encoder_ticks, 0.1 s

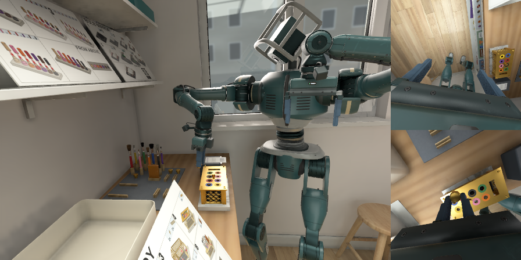R joints 96 58 -106 116 -98 85 -44, 410 -276 179, 3 -14 -99, -98 -20 0, 23. L joints 110 34 -85 105 -69 101 -106, 402 112 379, 0 0 -100, 0 -100 0, 110. Torso joints 435. Base. Camera 1068 155 517, -80 -54 -24, -55 84 -6
3139,2713,844,3366,938,3013,1553,23,3303,2439,1077,3245,1259,3195,837,110,435,0,0,2048

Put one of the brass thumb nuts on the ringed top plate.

3147,2611,840,3365,951,3005,1572,0,3302,2440,1076,3245,1258,3194,837,110,436,0,0,2048
